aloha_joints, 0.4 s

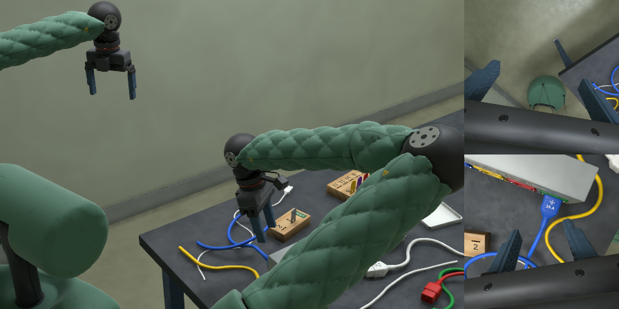R joints -45 139 49 121 -70 85 -20, 633 -232 140, -6 -29 -95, -99 10 3, 59. L joints 125 38 -111 79 -64 97 -142, 865 268 344, 0 0 -100, 0 -100 0, 110. Torso joints 532. Camera -534 -517 1013, 83 26 -48, 30 -96 -1
[2.186, 0.659, -1.930, 1.383, -1.116, 1.693, -2.475, 1.00, -0.791, 2.427, 0.860, 2.108, -1.219, 1.478, -0.352, 0.54, 0.532]

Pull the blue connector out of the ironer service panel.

[2.187, 0.659, -1.930, 1.384, -1.116, 1.694, -2.474, 1.00, -0.809, 2.434, 0.816, 2.099, -1.173, 1.475, -0.078, 0.54, 0.532]
